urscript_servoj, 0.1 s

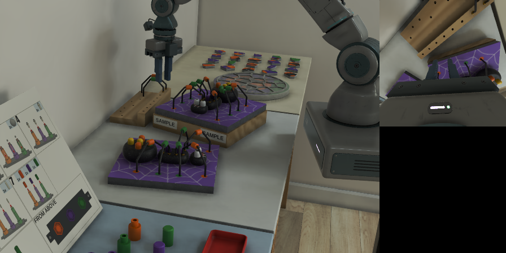R joints 26 40 12 87 -9 54 33, 606 -181 939, 0 0 -100, -70 -71 0, 24. Torso joints 521. Base. Camera 465 1450 1419, 3 -93 -36, -100 -5 5
servoj([0.4590, 0.7019, 0.2082, 1.5130, -0.1648, 0.9460, 0.5736])
rq_move(198)
set_torso([0.521])
set_base([0.000, 0.000, 0.0000])

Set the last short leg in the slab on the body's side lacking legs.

servoj([0.5709, 0.8097, 0.2704, 1.3117, -0.2257, 1.0517, 0.2545])
set_base([0.000, 0.000, 0.0003])
